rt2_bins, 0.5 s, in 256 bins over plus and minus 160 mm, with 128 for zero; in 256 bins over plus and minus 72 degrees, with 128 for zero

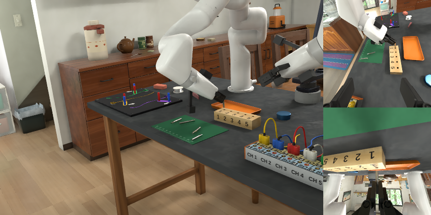R 419 -80 93, -79 8 -61, -11 -99 1, 5. L 412 159 191, 34 -74 -57, -94 -26 -22, 89. Camera 1207 842 454, -48 -82 -31, -85 53 -8

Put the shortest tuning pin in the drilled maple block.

0 128 128 125 129 130 128 255 128 128 128 128 128 128 0
